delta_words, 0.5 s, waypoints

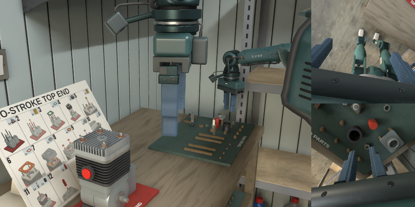R 306 414 1291, 0 100 1, -51 0 86, 24. L 28 157 465, 0 100 0, 17 0 99, 110. Base. Camera 516, 0 29 96, 100 0 0

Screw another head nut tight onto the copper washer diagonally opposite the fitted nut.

R right 15 down 35 away 15 ccw 1 L left 1 tipaway 0 B500500500
